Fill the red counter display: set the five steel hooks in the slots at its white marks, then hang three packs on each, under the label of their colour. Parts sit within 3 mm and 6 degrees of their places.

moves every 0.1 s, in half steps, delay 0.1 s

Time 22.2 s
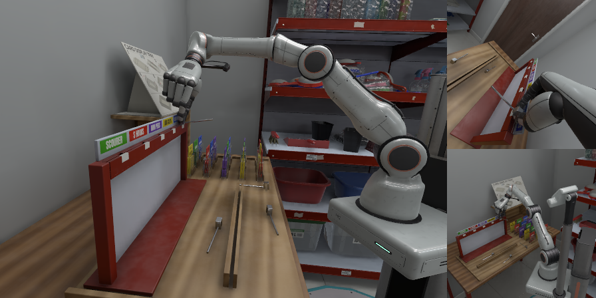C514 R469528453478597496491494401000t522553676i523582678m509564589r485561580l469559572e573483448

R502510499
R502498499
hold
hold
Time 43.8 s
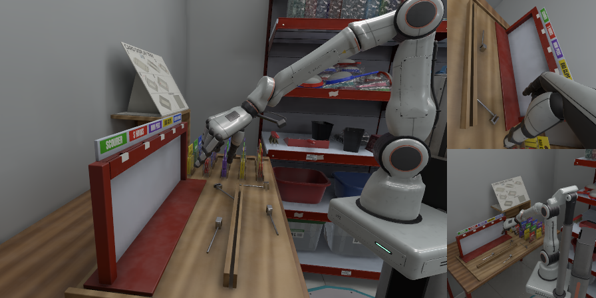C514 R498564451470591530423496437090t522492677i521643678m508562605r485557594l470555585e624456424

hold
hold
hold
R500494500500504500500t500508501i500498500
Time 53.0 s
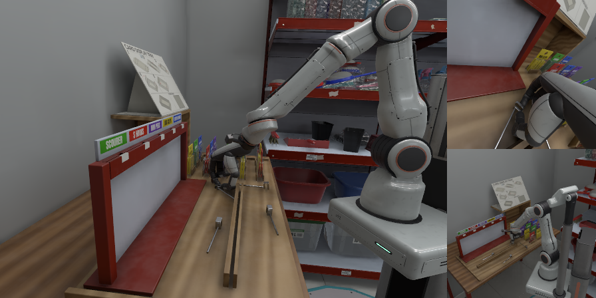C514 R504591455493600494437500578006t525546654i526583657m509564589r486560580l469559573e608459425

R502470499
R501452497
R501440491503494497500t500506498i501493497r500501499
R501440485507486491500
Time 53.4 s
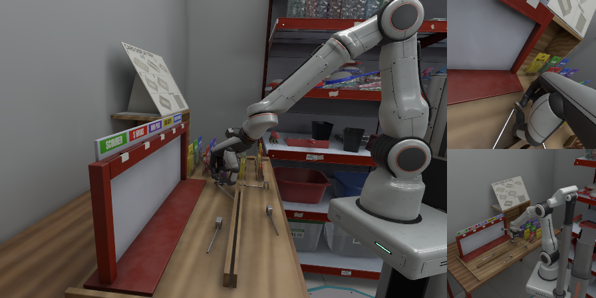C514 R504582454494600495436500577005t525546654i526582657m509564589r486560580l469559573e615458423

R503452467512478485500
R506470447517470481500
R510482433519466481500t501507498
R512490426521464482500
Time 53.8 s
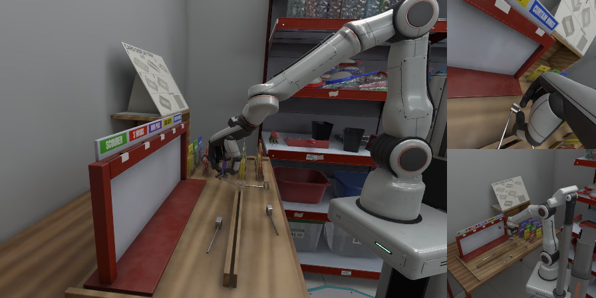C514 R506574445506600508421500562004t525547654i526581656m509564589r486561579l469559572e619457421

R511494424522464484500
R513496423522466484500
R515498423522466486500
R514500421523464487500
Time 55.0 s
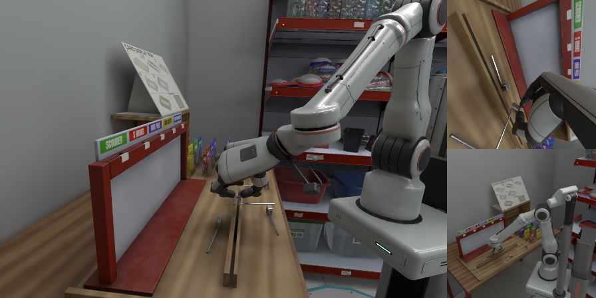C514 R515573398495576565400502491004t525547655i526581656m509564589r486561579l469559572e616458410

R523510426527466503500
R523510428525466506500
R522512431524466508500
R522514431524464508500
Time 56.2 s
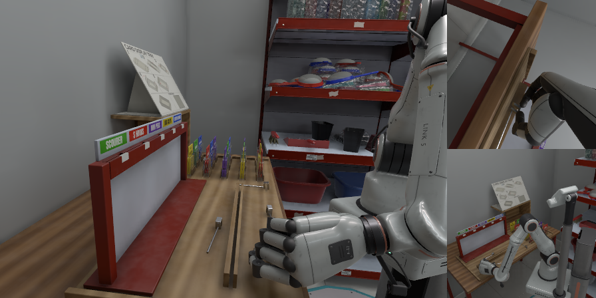C514 R524583359433529568429503429004t525547655i526581656m509564589r486561579l469559572e611468382

hold
hold
hold
hold
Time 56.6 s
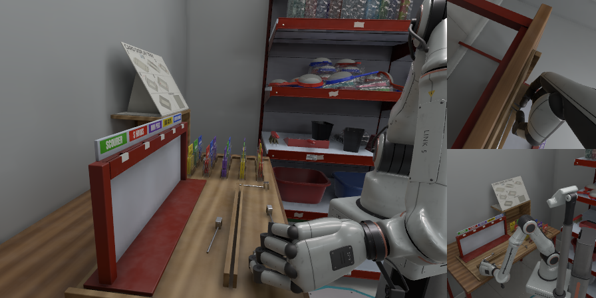C514 R524584359433529569429504429003t525548654i526582657m509564589r486561579l469559572e611468381

hold
R501502502
R501506502
R501498502i501494497
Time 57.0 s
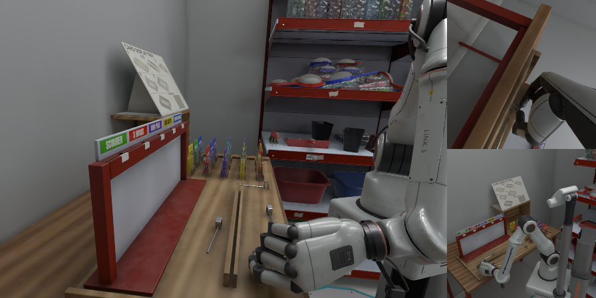C514 R524584359433529569429503430003t525548654i526582657m509564589r486561579l469559572e611468381

hold
hold
hold
hold
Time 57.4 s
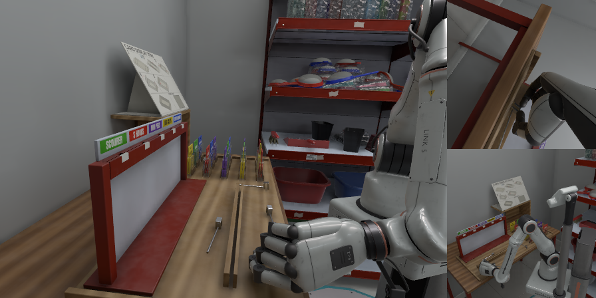C514 R524584359433529569429504430003t525548654i526582658m509564589r486561579l469559572e611468382

hold
R499500504497498499500t501503499i501496498
R499502504t500502500i500497498m500500502r500500501l501500501
Rm500499503r500499503l501499502
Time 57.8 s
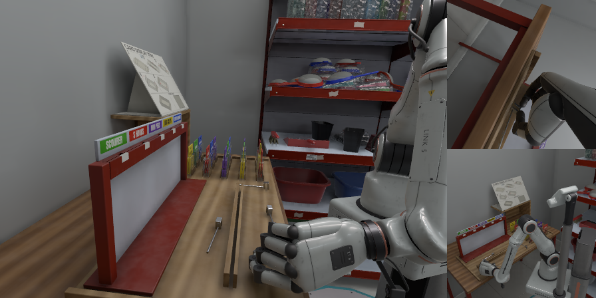C514 R524584359433530568430503429003t525548654i526582657m509564589r486561579l469559572e611468382

R501502504t501503499i501496498
Rt501504498m500500501r500500501
R501500502
R501500502i500496498
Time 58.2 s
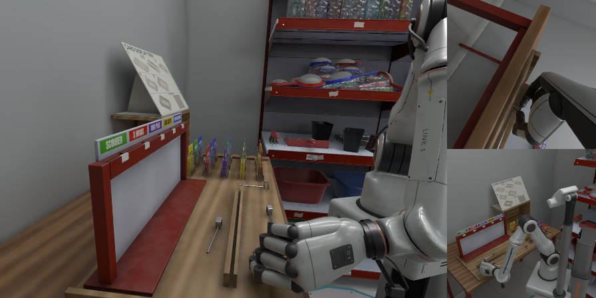C514 R524584359433530568430503429003t524548654i526581657m509563592r486560582l469558574e611468382

Rt501505498m500500499r499501498l500501499
Rt501504498
Rt500501500i500499500r500500499l500500499
Rt500499500i500501500m500500501r501499501l500499501
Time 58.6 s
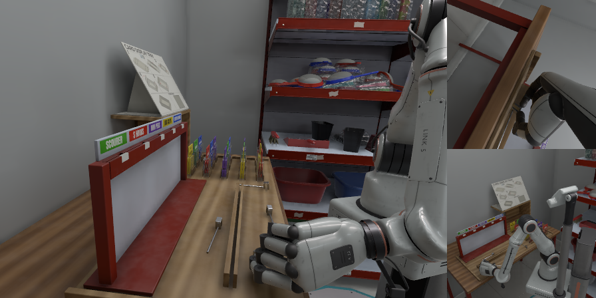C514 R524584359433530568430503429003t524548654i526581657m509563591r485561581l469559573e611468382

Rt500498500i500502500m500500501
Rt500497500i500503500r500500501
Rt500496500i500506500m500500503r500499502l501500502
Rt500491501i499511500m500499508r499499503
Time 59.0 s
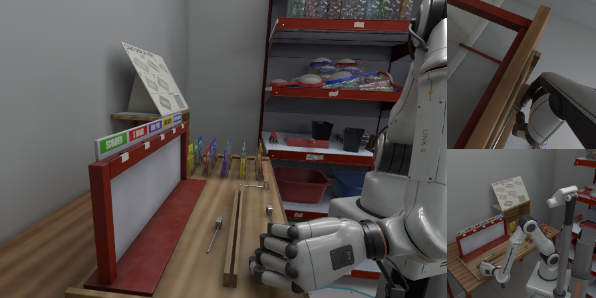C514 R524584359433530568430503429007t524545654i526584657m509563592r486560582l469558574e611468382

Rt500493500m500500509r500496505l502497505
Rt500496500m500500508r500499508l501497505
Rm500499506l500499503
Rm500499504r500501505l500500502
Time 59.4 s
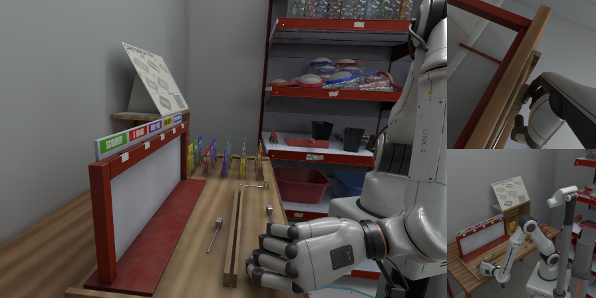C514 R524584359433530568430503429019t524538654i525594657m509563602r486557589l470555580e611468382

Rr500500503l500500503
Rm500500501
Rl501500503
Rr500500501
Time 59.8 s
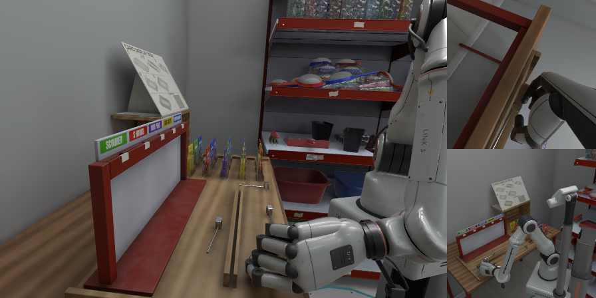C514 R524584359433530568430503429018t524538655i525594657m509562605r486557593l470555583e611468382

hold
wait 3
R499498504
hold
hold
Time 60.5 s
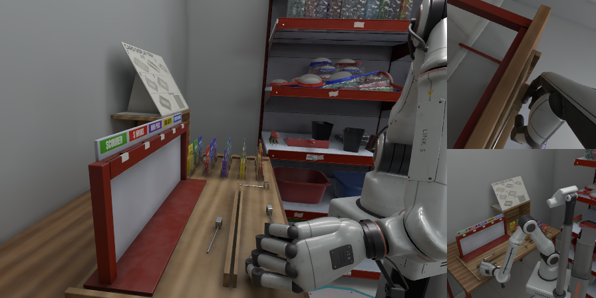C514 R524584360433530568430503429018t524538655i525594657m509562605r486557594l470555584e611468382

hold
R503492501
R504484499
R505472496
R509464495
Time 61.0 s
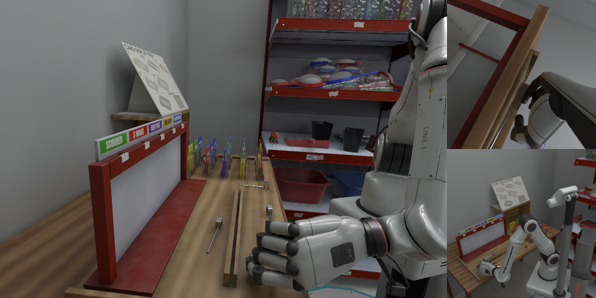C514 R524582359433530568430503429018t524538655i525594657m509562605r486557594l470555584e612466384

R509460495
R508460493
R507470495
R504480499
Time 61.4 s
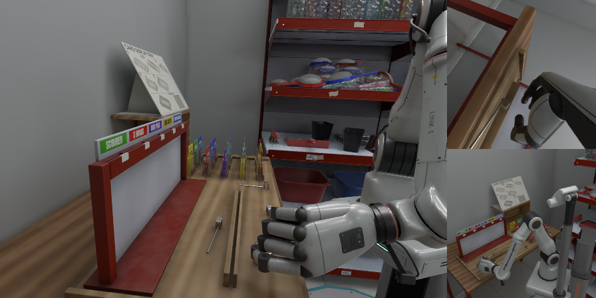C514 R526574357433530568430503429018t524538655i525594657m509562605r486557594l470555584e616463390

R501490502
R501496502
hold
hold
Rt500499501i499502502
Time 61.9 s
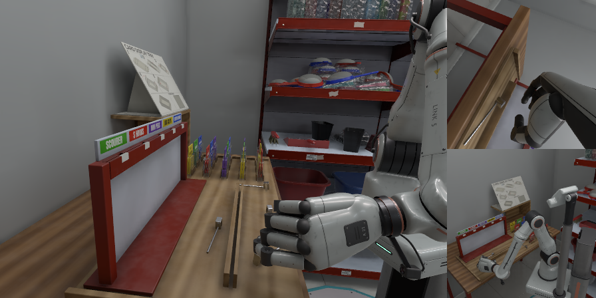C514 R526572357433530568430503429018t524538655i525594657m509562605r486557594l470555584e617462391

Rt500491511i497513513
Rt499472521i496533520
Rt501461520i498545516
Rt498459510i500537506
Rt498474501i501517500
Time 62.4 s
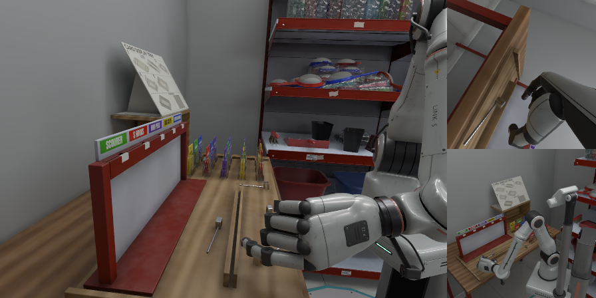C514 R526572357433530568430503429072t524505677i521636678m509562605r486557594l470555584e617462391

Rt498487498i501507498
Rt499494498
hold
Ri500501500
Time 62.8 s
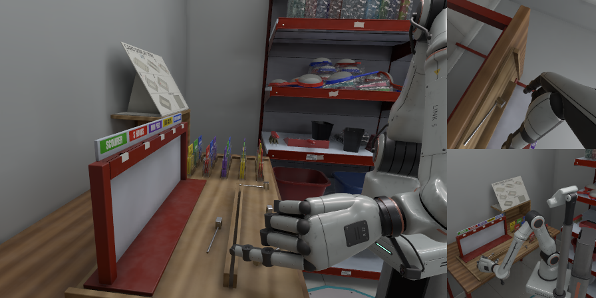C514 R526572357433530568430503429098t522485675i522648676m509562605r486557594l470555584e617462391

hold
Rt500509502i500489502
R498494501497504497500t500515502i500488502
R498488501492510494500t500517501i500489501
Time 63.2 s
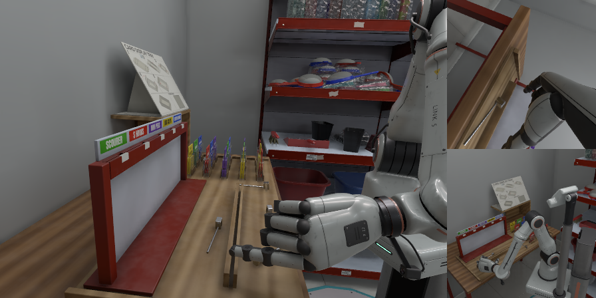C514 R526572357433530568429503429092t522488676i522642678m509562605r486557594l470555584e617462392

R496484501483520487500t500512500i500490500
R494484502474532482500t500510500i500488500
R494484502467538480500t500512500i500488500
R494486502465540479500t500513500i500488500
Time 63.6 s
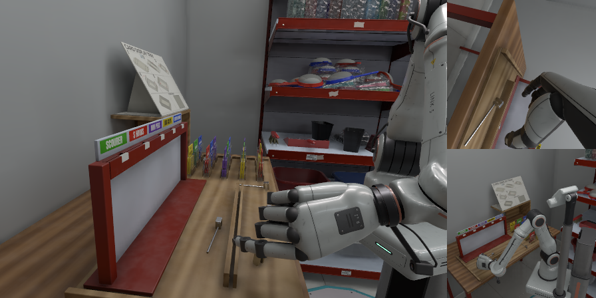C514 R526570357450547573418502443067t522506677i522627678m509562605r486557594l470555584e617461395

R494488506461542480500t500511500i500488500
R494490508459542485500t500510500i500488500
R498492511458542489500t500501500i500498500
R499494515459542491500t500505500i500495500m500500498r499500498l500500498
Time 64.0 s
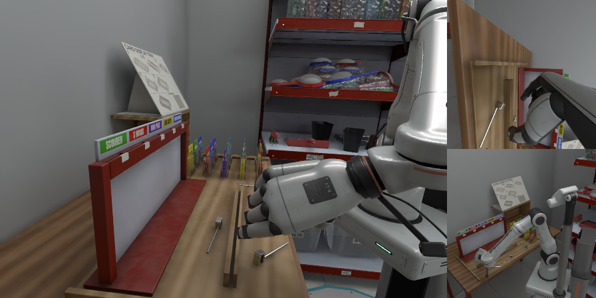C514 R527570358481573565404501471046t522520677i522612678m509562605r486557594l470555584e617460400

R500494517460540495500t500501500m500500501r499500500l500500501
R502496518459542498500t500504500i500496500m500500501l500500501
R505498520458542502500i500498500m500500501r500500501l500500501
R506500521460540506500t500507499i500494499m500500497r500500498l500500498
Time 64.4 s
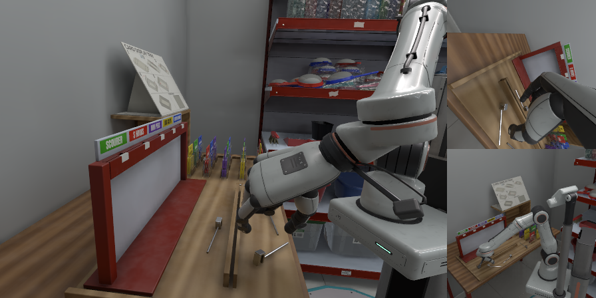C514 R528570360502591541400501503042t522522677i522609678m509562606r486557594l470555585e618458406

R508502523459542510500t499501500i499500500m500501500r501500500l501500500
R507502521460542512500m500500501
R507502519461540516500r500500501
R508504516464540517500t500499500
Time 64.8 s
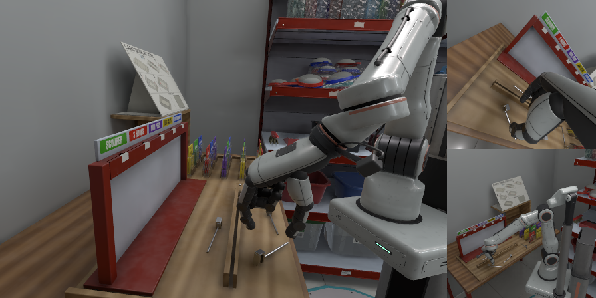C514 R530571362502600509406499535040t521524677i521609678m509562605r486557594l470555584e625456414

R509504514465542521500
R508506512466542525500
R510508509471538525500
R508512506476532521500
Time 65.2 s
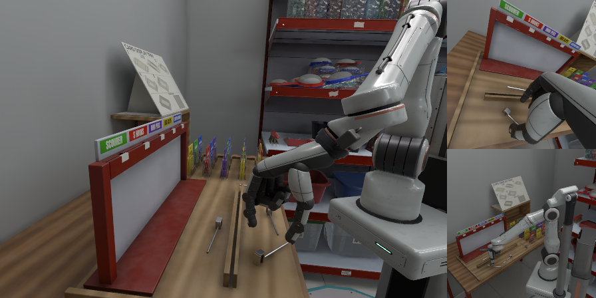C514 R530573364481597482424498565040t521524677i521609678m509562606r486557594l470555585e630456419

R503514503484522514500
R501514502492512507500
R501508502497506503500
hold
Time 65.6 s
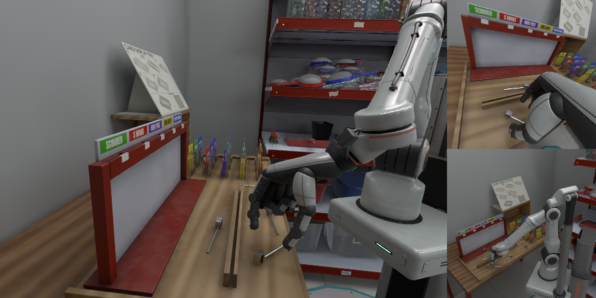C514 R530575364472593477433498574040t521524677i521609678m509562606r486557594l470555585e629456418

hold
R495502498t500504500i500496500
R488508491500502500500t500510500i500490500
R485512486500504500500t500513500i500487500
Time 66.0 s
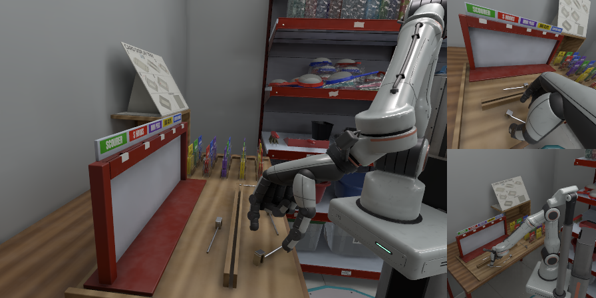C514 R530576363472593477433498574038t521525677i521607678m509562606r486557594l470555585e627456416

R481514483502504499500t500512500i500488500
R488520490t500502499i500497499m500500499
R494522496t501505499i501493499m500500497r500501497l500501498
R498520501t500502500i500498500m499500500r500501500l500500501
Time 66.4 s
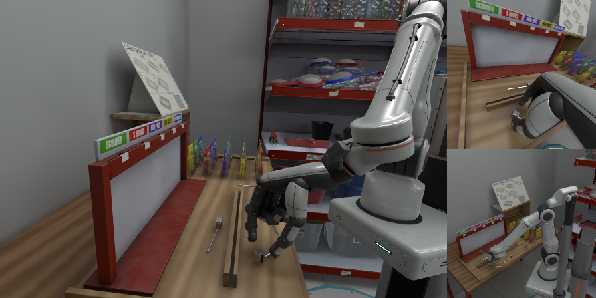C514 R526580360472594479435498576021t521537676i521595678m509562605r486557594l470555584e622457410

R501516502t500501500i500498500r499500500l500500501
R501508502t500504499i500495499m500500499r500500499l500500499
Rt500498500i499500500m500501501r500499501l501500500
R501500502t500502500i500497500m500501500r501500500l500500499
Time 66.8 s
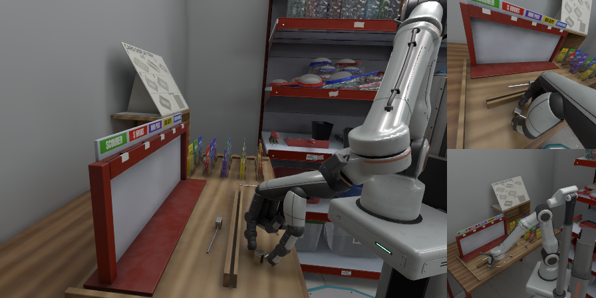C514 R526583360472593478434498575015t522540676i522591677m509561604r486557592l470556584e621457409

Rt500505500i500496499m500500497r500500497l500500497
Rt500503501i500498500m500500501r500500501l500500501
Rt500502501i500497501
Rt500502501
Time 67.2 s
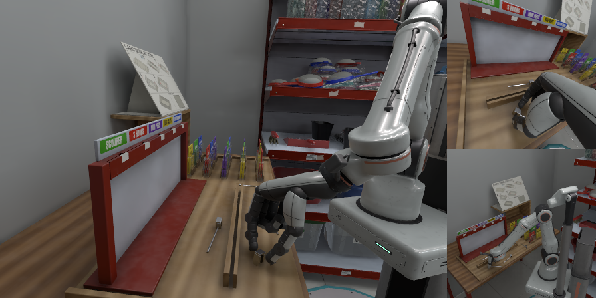C514 R526583360472593478434498575011t522543676i522589677m509561603r486557592l470556583e621457409

R501498502t500504500i501496500m499500501
Rt500505500i501494500
Rt499505500i500494500m500500501
Rt500505500i500495500m501500500
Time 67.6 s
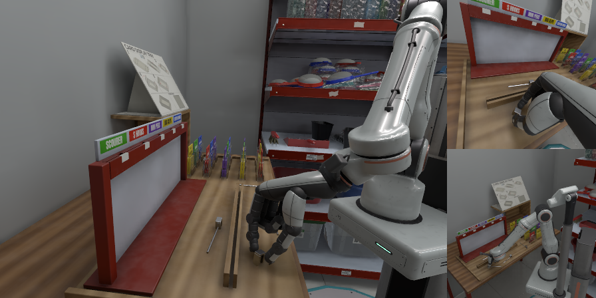C514 R526583360472593478434498575005t522547677i523585679m508562605r486557594l470556585e621457409

Rt500505500i500494500
Rt500501499i500497499
Rt500505498i501493497m500500498r500500498l500500498
Rt501510497i502489496m500499495r500500496l501500496
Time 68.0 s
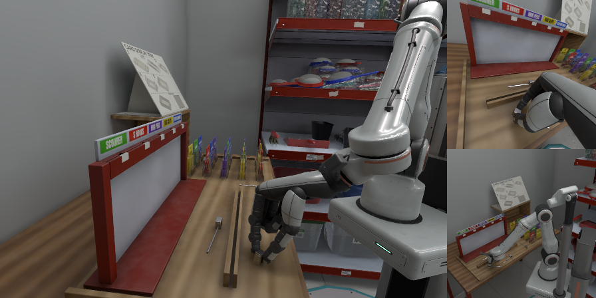C514 R526583360472593478434497575001t521549677i522581679m509562605r486557594l470556585e621457409

Rt501514496i502488496r500500496
Rm500500495r500500496l501501496
Ri502488496m500500495r500500496l501501496
Rr500500496
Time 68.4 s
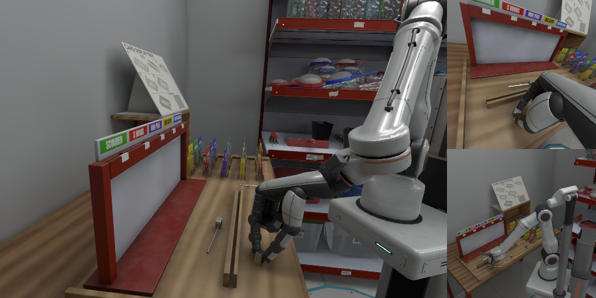C514 R526583360472593478434497575000t521550676i523580678m509561600r486557589l470556580e621457409

Rm500500496r500501496l501501497
Rm500500496r500501496l500501497
Rt501509497i501491497m500500497
Rt500503499i500497499m500500501r500499501l500499501
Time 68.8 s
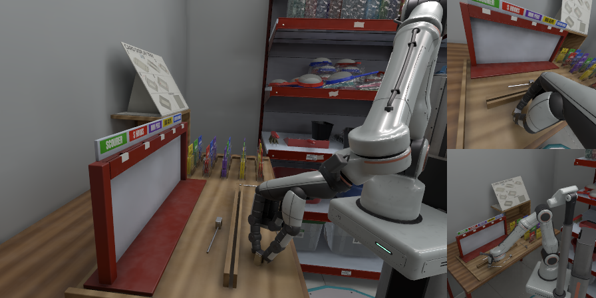C514 R526583360472593478434498575000t521550676i523580678m509562594r487557584l470558576e621457409

Rt500499500i500501500m500500503r500499503l500499502
Rt500499500
Rt500498500i500502500
Rt500498500i500502500
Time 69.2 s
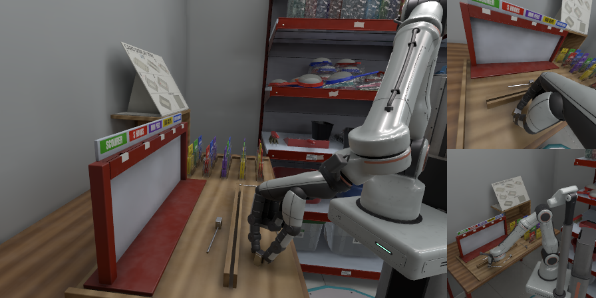C514 R526583360472593478434498575002t521548676i523582678m509561597r487556587l470557577e621457409

Rt500498500l501500500
Ri499503500m500500501r500500501l501500501
Rt501500500m500500503r500500503l500500502
Rl500498504
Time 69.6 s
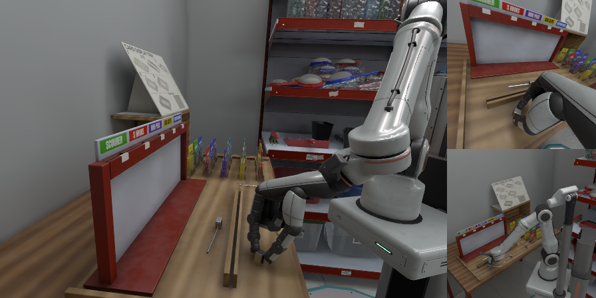C514 R526583360472593478434498575005t521546676i522584678m510562598r487556587l470557578e621457409

Rm499500503r499500503
Rm499500503r499500503l501499503
Rm499500503l501500502
Rm500500503r500500502l500500502
